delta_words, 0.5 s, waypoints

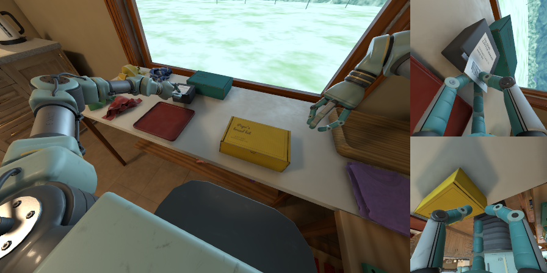R 396 343 355, -33 92 -21, 7 -19 -98, 28, tips 0 -22 147, 19 11 146, -19 11 146. L -157 437 719, 47 57 68, 17 -81 56, 1, tips 0 9 147, 6 -5 146, -8 -6 146. Base. Head 23 49. Camera 521, 0 75 66, 100 0 0

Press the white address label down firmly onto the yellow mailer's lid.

R right 0 open 1t500500500i500500500m501499500 L right 0 tipaway 0 close 1t500486493i485510489m516510489 B500500500 E500500
